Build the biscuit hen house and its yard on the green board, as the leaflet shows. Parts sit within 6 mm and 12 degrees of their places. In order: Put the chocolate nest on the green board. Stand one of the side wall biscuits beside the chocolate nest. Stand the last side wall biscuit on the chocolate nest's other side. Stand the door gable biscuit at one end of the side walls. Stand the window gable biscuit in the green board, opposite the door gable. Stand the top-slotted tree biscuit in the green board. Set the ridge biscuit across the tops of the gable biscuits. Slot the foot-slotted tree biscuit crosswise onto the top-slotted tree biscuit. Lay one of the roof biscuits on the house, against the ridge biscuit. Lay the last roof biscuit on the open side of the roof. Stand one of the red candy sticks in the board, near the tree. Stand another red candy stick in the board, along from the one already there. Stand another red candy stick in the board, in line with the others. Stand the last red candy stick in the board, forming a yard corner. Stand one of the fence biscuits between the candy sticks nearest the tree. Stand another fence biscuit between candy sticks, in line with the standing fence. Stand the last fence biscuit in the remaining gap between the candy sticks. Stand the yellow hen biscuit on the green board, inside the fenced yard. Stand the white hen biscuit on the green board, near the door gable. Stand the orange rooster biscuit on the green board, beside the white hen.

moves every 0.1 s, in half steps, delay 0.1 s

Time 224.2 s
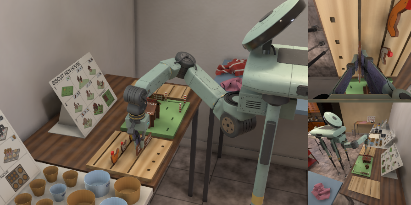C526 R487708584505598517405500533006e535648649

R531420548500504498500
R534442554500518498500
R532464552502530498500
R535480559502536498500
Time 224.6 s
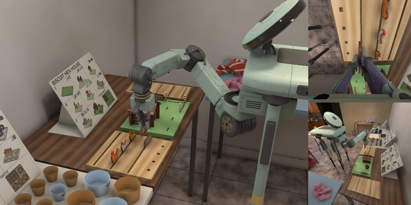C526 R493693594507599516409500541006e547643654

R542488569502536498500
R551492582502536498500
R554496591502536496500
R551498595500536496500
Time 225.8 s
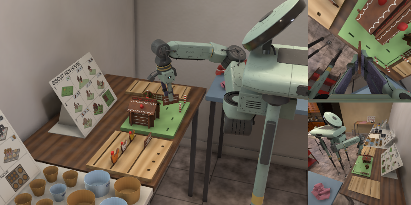C526 R521689652520598506467501594006e595650667

R520498605500536498500
R516498607502536496500
R514500606502536496500
R510502600502536498500
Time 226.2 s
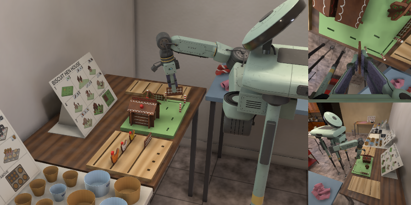C526 R525689675523597500494502600006e598652667

R507506593502536498500
R503512575502534498500
R502520565502532498500
R501540563502524500500e485510506
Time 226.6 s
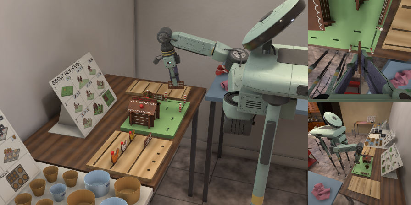C526 R527691693523597493521502598006e595653669

R503562563502514500500e489514507
R502580551e495528511
R498588532
R498576516
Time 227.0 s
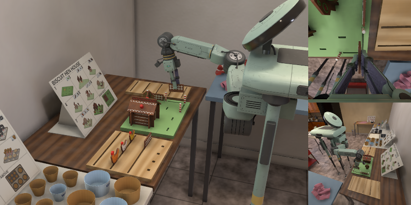C526 R528705705523597491530502595006e594659671

R497554506e506512503
R498528500e502500500
Re502496498
R500500500
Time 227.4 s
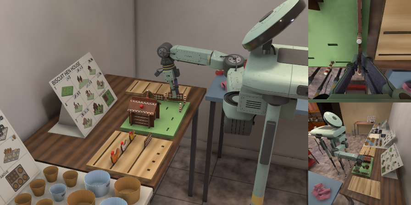C526 R528715707523597492530501595006e595661671

hold
hold
R498502502
R498504502
hold
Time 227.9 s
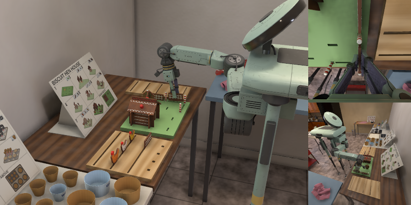C526 R528715707523597492530501595006e595661671

R500504500
R500506500
R500506500
R498506500
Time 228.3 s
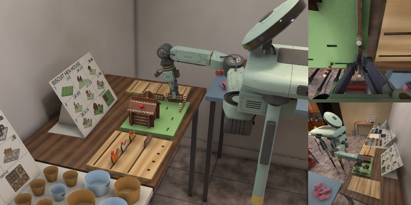C526 R528716707523597492530501595006e595661672

R498506502
R498506502
R500506500
R502508498502500504500
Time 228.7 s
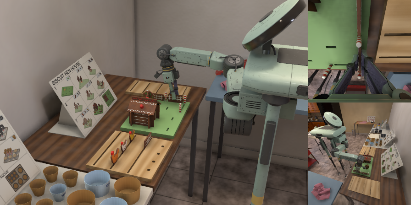C526 R527717707523597492530501595006e594662672

R502508498501500506500
R502506498503500508500
R502506500503500508500
hold
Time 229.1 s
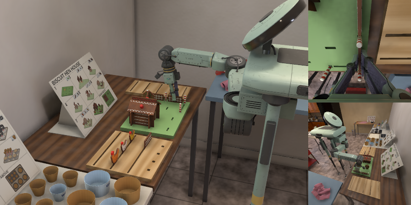C526 R528719707518598494530501595006e599663671

R502502500500500502500
hold
hold
R500500500500500500504
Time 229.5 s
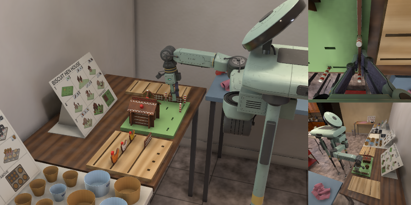C526 R528719707516598494530501595006e600663671

hold
hold
hold
hold
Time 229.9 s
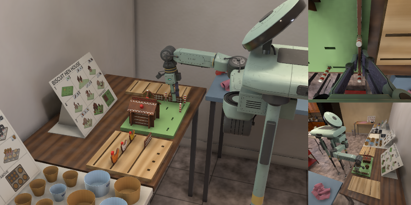C526 R528719707516598494530501595010e600663671

hold
R500476500500500500503
R500448500500500500506
R501420492
R502408482500498500504
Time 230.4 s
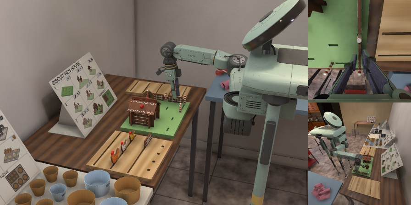C526 R528709706516599494530501595016e599658670

R506418462500494500500
R509438445500490500503
R509462439500478498500e523486491
R509480437498468498523e523502497
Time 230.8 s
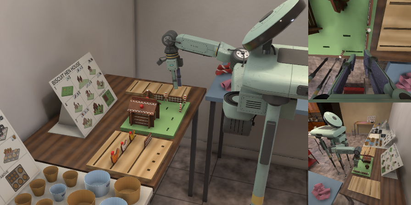C526 R530695696517599496520500598022e603651667

R510494429498464500500e529506495
R512502417498464500500
R509506406498462500500
R505510404498462500500
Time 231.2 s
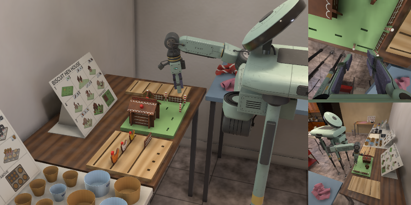C526 R532694678517599501493500600045e609652665

R499510407498464498500
R491510406498464500500
R483510407498462500500
R478510411498462500500
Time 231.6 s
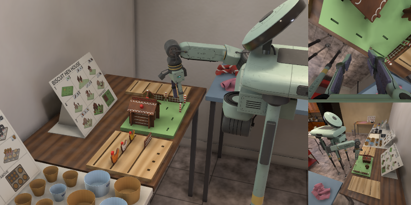C526 R530696658517598506466500594045e608652665

R474510414498464500500
R466510413498464500500
R459510417498462500500
R457510420498464500500
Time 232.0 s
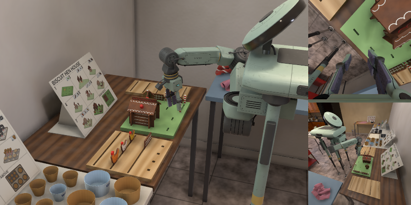C526 R524698642515598510444500583045e601651667

R451510420498464500500
R445508423500464502500
R440508425500462502500
R436510426498462502500
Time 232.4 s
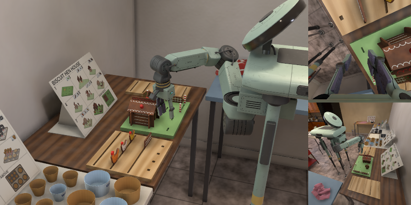C526 R512700623511598514421500562045e578649667

R437510432498464500500
R444510441500464500500
R450514450500468502500
R457522457500474502500
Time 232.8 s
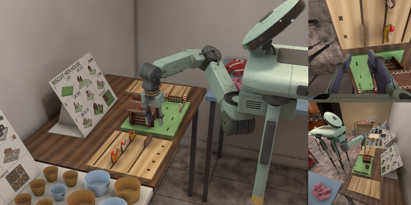C526 R499703610507598517408500539045e559649663

R466536468498486502500
R477542477
R487528488
R496510496
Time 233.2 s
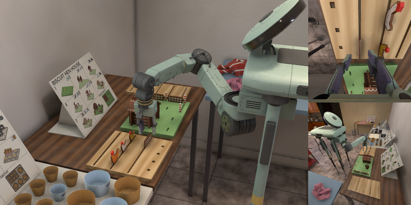C526 R494710605506598516406501533045e551652661

hold
hold
R500510500500500500497
R502522500500500500494
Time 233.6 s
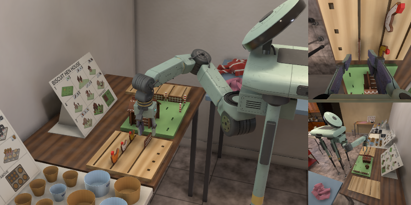C526 R494711604506598516406500533044e551652661

R502528500
R500530500500500500497
R500526500
R502522500500500500497
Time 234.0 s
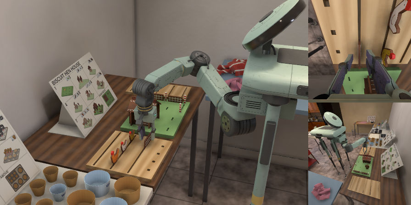C526 R494717604506598516406500533036e550655662

R500518500
R500512500
R500506500
hold
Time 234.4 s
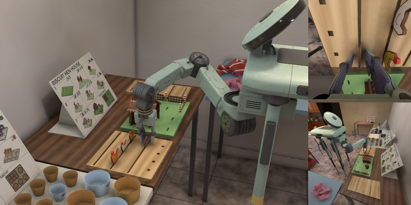C526 R494720604506598516406500533033e550656662

hold
R500500500500500500503
R500498500500500500506
hold
R500498500500500500505
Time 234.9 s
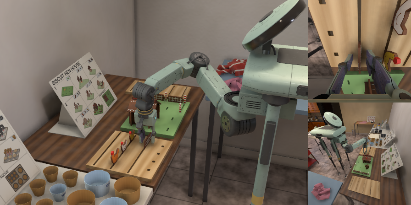C526 R494719605506598516406500533039e550656662

hold
R500502500500500500503
hold
R500502500
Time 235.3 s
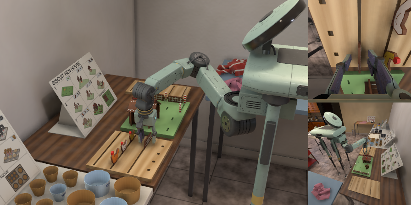C526 R494720605506598516406500533045e550656662

hold
hold
R500500500500500500497
R500498500500500500494
hold
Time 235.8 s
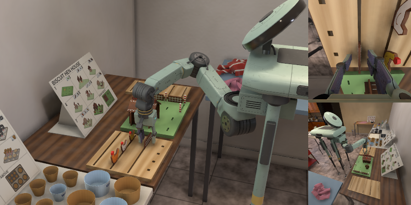C526 R494720605506598516406500533039e550656662

R500498500500500500497
hold
R500500500500500500497
R500502500
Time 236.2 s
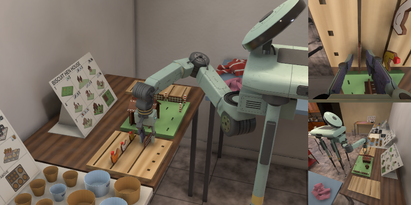C526 R494719605506598516406500533033e550656662

R500504500
hold
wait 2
R500500500500500500475
hold
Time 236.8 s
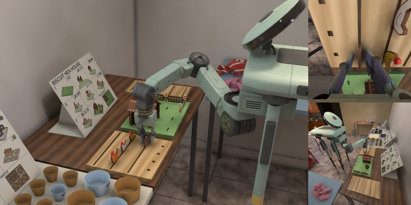C526 R494720605506598516406500533033e550656662

hold
hold
hold
hold
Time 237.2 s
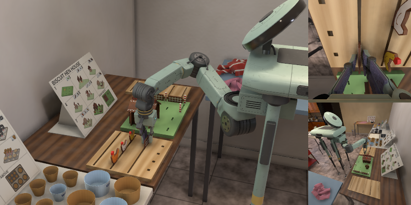C526 R494720605506598516406500533007e550656662

hold
hold
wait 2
R500478500
R502456502
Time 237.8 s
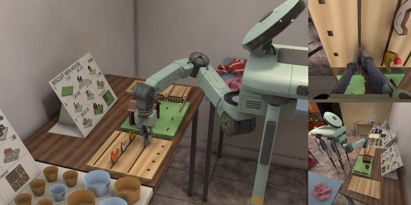C526 R494718605506598516406500533006e550655662

R507432507
R514414516
R527412531
R541422547502500498500
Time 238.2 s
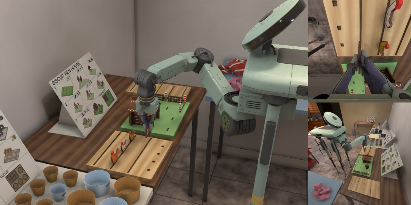C526 R497702608505599516406500533006e557649662

R553438563502498498500
R560454571502498498500
R561466578
R563474582502500498500e591510515
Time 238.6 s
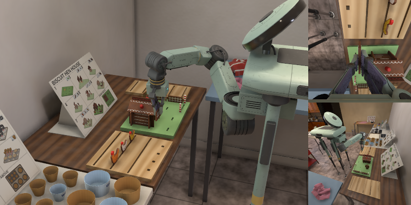C526 R509690623505598517405499532006e575649667

R562478588504498496500e606492502
R556482587e599496498
R554486591e593504495
R547490594502500498500e588500488
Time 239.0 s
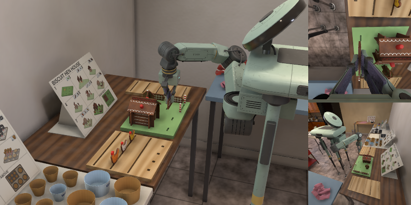C526 R522686642506598519405500531006e597650667

R543494596e576502485
R541498597504498498500e566506486
R536504601e560502483
R530508602504500498500e546508489
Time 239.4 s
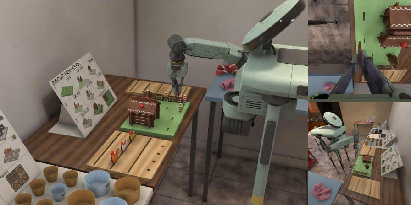C526 R530686660507598520405500530006e609651665

R527518600504500498500e531516496
R523534593504498498500e532502488
R519558579e529506491
R515576560
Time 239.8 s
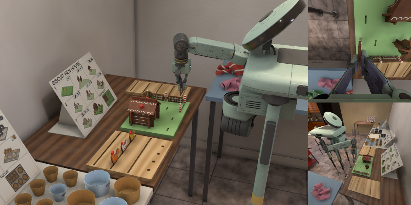C526 R536693682508597522405501530006e619653662

R509590541
R503592525
R499576510
R500556502
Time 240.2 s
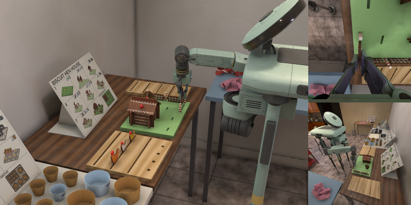C526 R538710689508597522405501530006e622660664

R500528498
R500510498
hold
hold
R498502502
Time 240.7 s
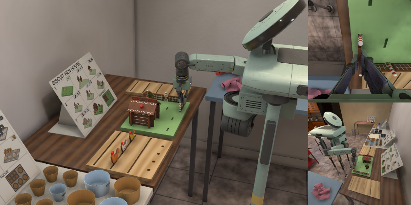C526 R538715689507597522405500530006e622663665

R498504504502498502500
R498504504
R500504502
R500504500
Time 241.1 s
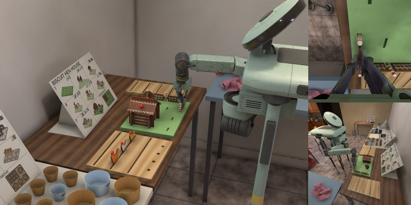C526 R537716689506597523404499529006e623664665

R500506498
R500506498
R498506498
R498506498
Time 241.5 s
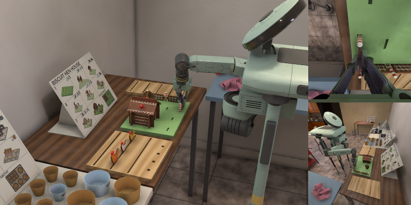C526 R537717689506597523404499529006e623665665

R500508500
R502508502496500502500
R502508502492500503500
R500506504492500503500
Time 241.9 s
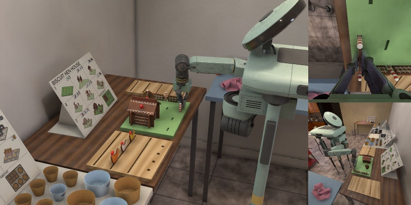C526 R537719689506598521404499529006e623665665

R500506502492500501500
hold
hold
hold
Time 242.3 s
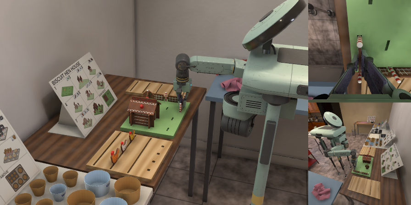C526 R537720689505598517404500529006e623667665

R500502500500500500504
hold
hold
hold
hold
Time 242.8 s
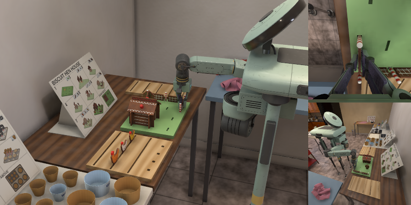C526 R537720689505598517404500529010e623667665

hold
R500474500500500500503
R500446500500500500506
R498418498
R495402493500500500503
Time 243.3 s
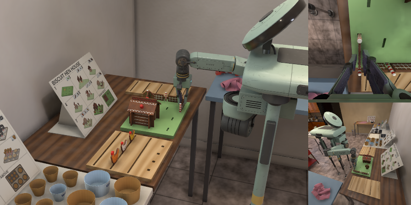C526 R537712689505598517404500529016e623665665

R486396482
R475402469500500500503
R459418451
R447440433500502500523e443470507
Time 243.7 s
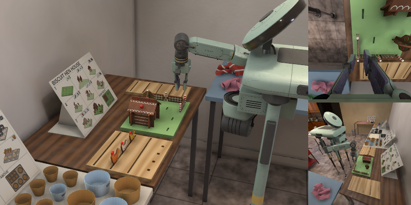C526 R532689683504598517404499529022e616652663

R439466420e434490516
R433486416e423502521
R432496413498502500500e420498517
R432502413
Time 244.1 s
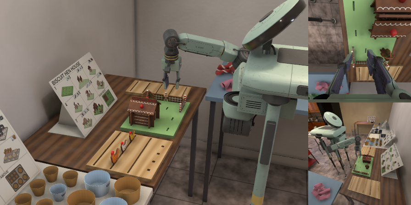C526 R518684665505598517405499530045e601650666

R433506416500502500500
R432510411
R434514414
R435518416498502500500
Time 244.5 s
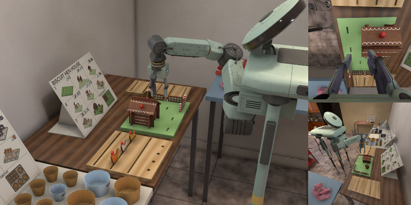C526 R503686646505598517405500531045e583645665

R435522418
R433524416
R435526418e407510483
R435530418500502502500e401526484
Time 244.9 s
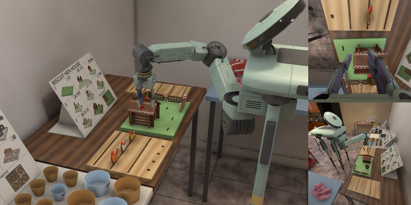C526 R489691628506598517405501532045e563644661

R439540422e408526479
R444548429
R462552449
R479550473
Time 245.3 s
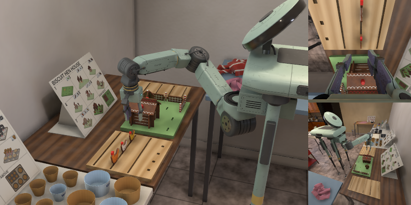C526 R478699614506598517406500533045e548647657

R491532491
hold
hold
hold
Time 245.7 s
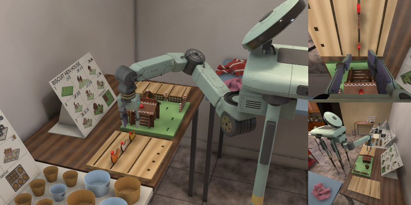C526 R476705612506598517406500533045e544650656

R502524500
R502546500
R500556500
R500552500
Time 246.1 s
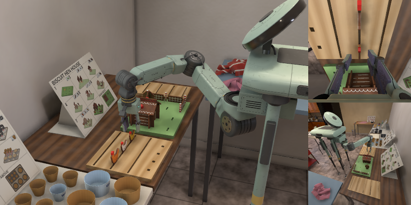C526 R476711612506598517406500533045e544652657

R502542498
R502530500
R500516500
hold
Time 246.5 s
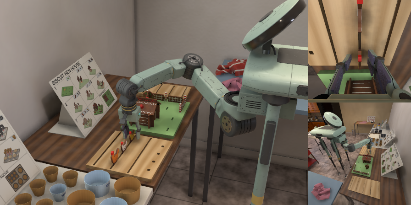C526 R476720612506598517406500533045e543656659

hold
R500500500500500500463
hold
hold
